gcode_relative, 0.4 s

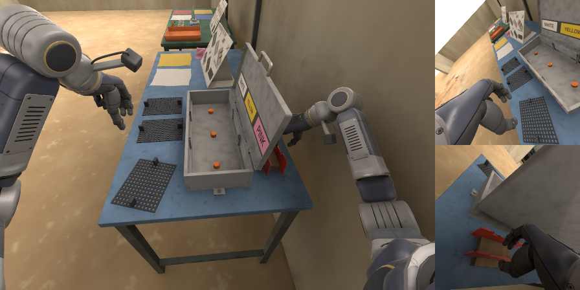R 575 -316 126, 19 -8 -98, 39 92 0, 30, tips 15 24 125, 24 70 126, 7 69 125, -10 40 66, -21 39 59. L 532 166 323, 0 0 -100, -100 0 0, 40, tips 15 -19 125, 24 -74 126, 6 -74 125, -10 -40 66, -21 -39 60. Base. Head -8 45. Camera 115 -12 617, 70 -10 -71, -14 -99 0

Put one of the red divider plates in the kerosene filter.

T1 G91 G1 X26.9 Y-2.9 Z-7.2 A-1.8 B-4.6 C12.7 S30.0
T2 G91 G1 X0.0 Y0.0 Z0.0 A0.0 B0.0 C0.0 S40.2
